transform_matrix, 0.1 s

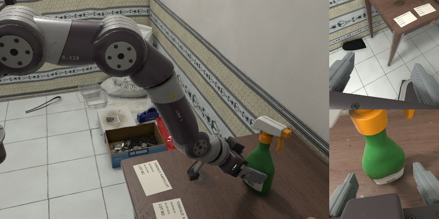R 473 -643 90, 62 -49 -61, -62 -78 0, 94. L 428 22 285, 17 -73 -67, -98 -15 -9, 94. Camera -202 -747 681, 74 39 -54, 47 -88 1
right matrix: 0.480 -0.621 0.619 0.473 -0.381 -0.784 -0.491 -0.643 0.790 0.000 -0.613 0.090; gripper: 0.094
left matrix: 0.031 -0.985 0.171 0.428 -0.671 -0.147 -0.726 0.022 0.740 -0.092 -0.666 0.285; gripper: 0.094

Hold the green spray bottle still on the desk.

right matrix: 0.479 -0.623 0.619 0.491 -0.381 -0.782 -0.493 -0.660 0.791 0.001 -0.611 0.071
left matrix: 0.030 -0.985 0.171 0.428 -0.670 -0.147 -0.727 0.022 0.741 -0.093 -0.665 0.285
